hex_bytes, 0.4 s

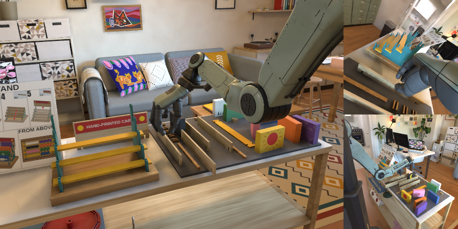R -32 389 887, -8 100 -3, -95 -8 -29, 14, tips 19 40 149, 30 72 150, 8 73 150, -13 48 80. Base. Camera 469, -1 35 94, 100 4 0

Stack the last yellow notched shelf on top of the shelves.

800800800800800800A107F366E8267E79D28367F36EF68A800800800800800800
